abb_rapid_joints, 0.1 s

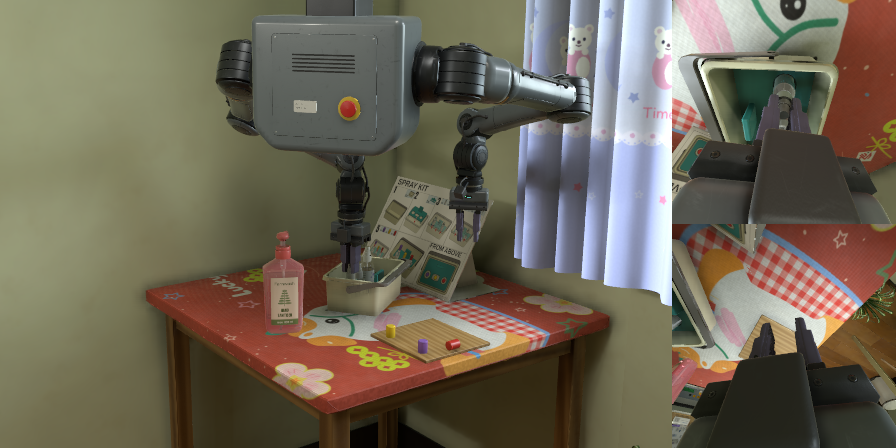R joints 77 37 -100 101 -74 -14 144, 440 -180 212, 0 0 -100, 15 -99 0, 29. L joints 65 27 -104 96 -66 -24 -32, 379 115 114, 0 0 -100, 15 99 0, 15. Torso joints 569. Base. Camera -1818 -705 815, 90 35 -24, 37 -93 0
T_ROB_R: MoveAbsJ [76.9,36.8,-100.4,100.7,-73.8,-13.8,144.1], vmax, fine, tool0;
T_ROB_R: g_MoveTo 29.5;
T_ROB_L: MoveAbsJ [65.1,27.0,-104.5,95.8,-65.7,-24.4,-32.4], vmax, fine, tool0;
T_ROB_L: g_MoveTo 15.4;
Set_torso [569.1];
Set_base [0.0,0.0,0.0];

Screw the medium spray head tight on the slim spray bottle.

T_ROB_R: MoveAbsJ [76.9,36.9,-100.4,100.7,-73.8,-13.8,144.1], vmax, fine, tool0;
T_ROB_L: MoveAbsJ [64.8,27.0,-104.7,95.7,-65.3,-24.6,-33.1], vmax, fine, tool0;
T_ROB_L: g_MoveTo 0.0;
Set_base [-0.1,0.2,0.0];
